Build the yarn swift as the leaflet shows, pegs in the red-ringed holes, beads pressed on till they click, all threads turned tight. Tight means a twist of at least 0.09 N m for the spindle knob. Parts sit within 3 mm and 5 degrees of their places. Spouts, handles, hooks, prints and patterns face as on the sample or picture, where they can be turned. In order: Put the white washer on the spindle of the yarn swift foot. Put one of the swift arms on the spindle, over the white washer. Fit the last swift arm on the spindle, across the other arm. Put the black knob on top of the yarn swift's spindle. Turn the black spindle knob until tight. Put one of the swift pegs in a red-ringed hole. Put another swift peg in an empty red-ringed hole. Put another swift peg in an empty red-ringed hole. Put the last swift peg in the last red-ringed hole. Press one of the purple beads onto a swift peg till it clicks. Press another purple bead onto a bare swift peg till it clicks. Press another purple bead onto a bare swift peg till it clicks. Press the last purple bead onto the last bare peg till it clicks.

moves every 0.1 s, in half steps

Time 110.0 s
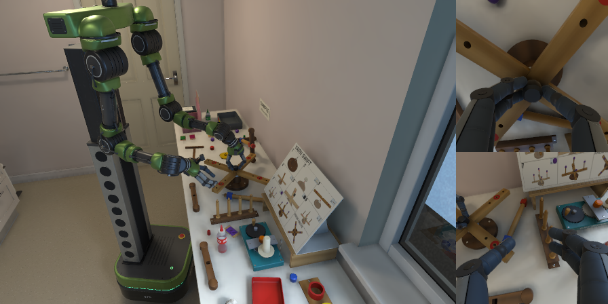C530 R482693518576564509511500401049t500466646i512532646m488532646e367653538 L510718581500600501600500496020t500521645i512485646m488483646e418652624

hold
hold
L499498503500500500500
hold
hold
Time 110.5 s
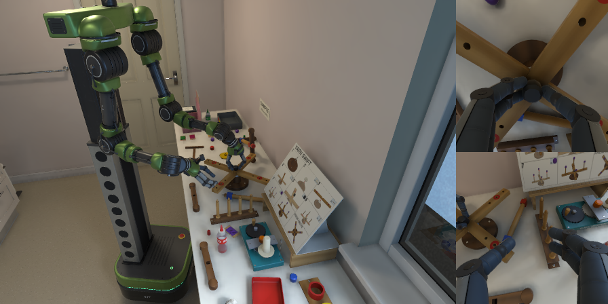C530 R482693518576564509511500401049t500466646i512532646m488532646e367653538 L510718581500600502600501495020t500521645i512485646m488483646e418652624

hold
L500498504497494499500t500491498i500507498m500508497
L500496504495486498500t500498500i500502500m500502500
L500496504495468498500t500501500i500499500m500499500
L500498504497448497500t500502500i500498500m500498500
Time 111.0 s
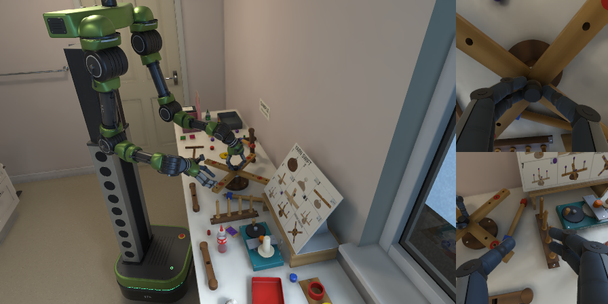C530 R482693518576564509511500401049t500466646i512532646m488532646e367653538 L510718581500600501600500505023t500523645i512484646m488482647e418651624

L499498503497416499500t500503500i500496500m500497500
L499498503497390499500t500503500i500496500m500497500
L498496501499374498500m500497500
L500496500501368497500t500500499
L499496498502364499500t500498500
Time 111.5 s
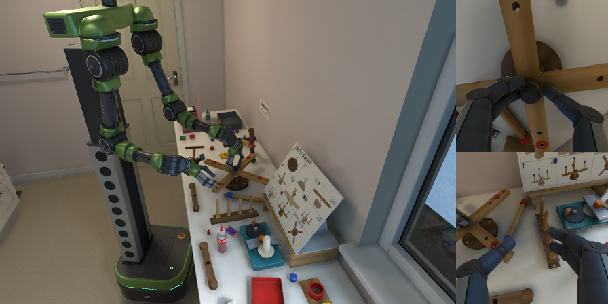C530 R482693518576564509511500401049t500466646i512532646m488532646e367653538 L509718581500600499565500576030t500525645i512480646m488477647e426648617

L499496498500364500500t500498500
L497496499500364500500t500499500i500496500m500498500
L496496501500364500500t500501500
L496496501501364502500
L497496503501364502500i500498500
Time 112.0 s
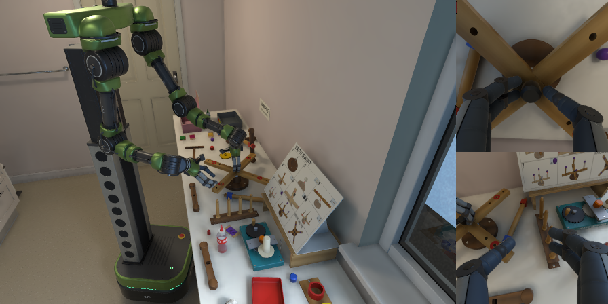C530 R482693518576564509511500401049t500466646i512532646m488532646e367653538 L509718581501600499473501596032t500525645i512476646m488476647e442638609

L499496503501366502500
L499498503501366502500
L498498501501366502500t500501500
L499498503501364502500
L496496501501364502500
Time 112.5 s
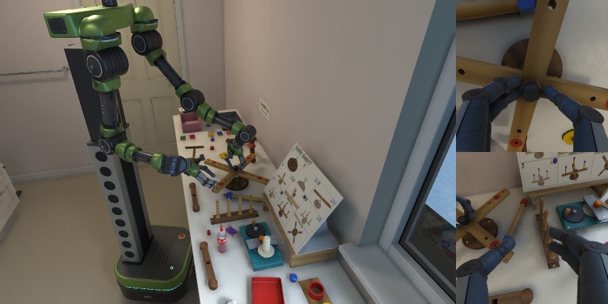C530 R482693518576564509511500401049t500466646i512532646m488532646e366653539 L509718580501600500405501532033t500526645i512476646m488475647e453631609

L497496503498364501500
L496498501498364501500
L498498501498364501500
L498498501498364501500
L498498501498364501500
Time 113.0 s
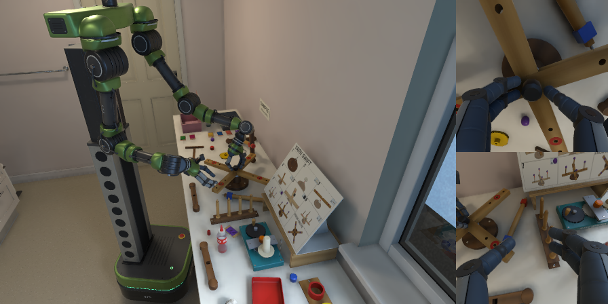C530 R482693518576564509511500401049t500466646i512532646m488532646e366653539 L510718580501600501421501439033t500526645i512476646m488475647e446638619

L498498501498364501500
L498498501498364501500
L496498501498366501500
L497498503497366499500
L497498503497364499500
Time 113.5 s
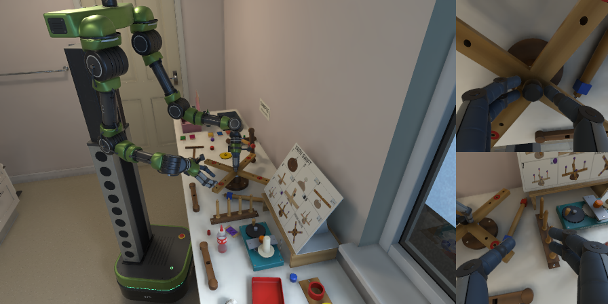C530 R482693518576564509511500401049t500466646i512532646m488532646e366653538 L510718581500600501506501400033t500526645i512476646m488475647e430648626

L499498503499364498500
L498498501499368498500
L499498498499376496500
L499496498497408497500
L499496498497448497500
